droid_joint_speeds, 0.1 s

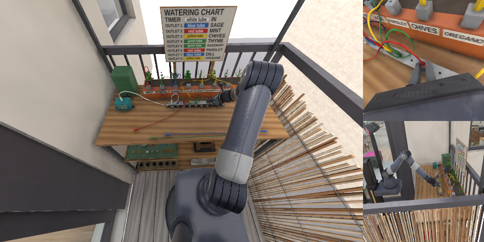R joints 21 54 79 65 42 -109, 650 -81 60, 54 44 -71, 63 -78 0, 14. Torso joints 530. Base. Camera 14 150 697, 58 -3 -81, -4 -100 0

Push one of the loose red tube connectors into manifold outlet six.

[0.00, 0.00, 0.00, 0.00, 0.00, 0.00, 0.76, 0.000, 0.000, 0.000, 0.00]
